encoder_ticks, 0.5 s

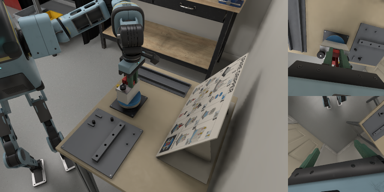R joints 159 18 -85 86 -54 107 -105, 429 -54 1186, 0 0 -100, 0 100 0, 110. L joints 53 106 -13 112 -73 93 50, 370 507 991, 1 1 -100, 53 -85 0, 20. Torso joints 354. Base. Camera 904 254 1554, -59 34 -74, 47 88 3
3852,2253,1076,3023,1434,3267,851,110,2649,3251,1897,3328,1215,3104,2621,20,354,0,0,2048

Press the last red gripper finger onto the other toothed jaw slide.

3852,2250,1076,3019,1433,3267,850,110,2660,3251,1865,3338,1202,3080,2623,10,354,0,0,2048
